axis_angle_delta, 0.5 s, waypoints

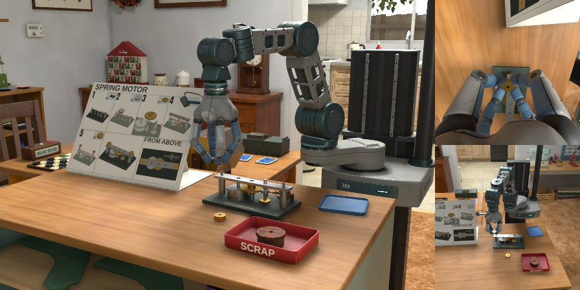R 573 -238 114, 1 -1 -100, -68 73 -1, 22, tips 0 -19 156, 20 0 157, 0 22 157, -21 0 157. Base. Camera 1602 384 423, -84 -50 -23, -51 86 -1

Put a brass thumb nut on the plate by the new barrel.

position: -1.2 1.2 -1.4; rotation: 0.04 0.05 1.00 8.8; gripper: 0.7; thumb: 0.0 1.7 -0.9; index: -2.8 0.0 -1.7; middle: 0.0 -2.8 -1.7; ring: 2.8 0.0 -1.7
base: 0.0 0.0 0.0
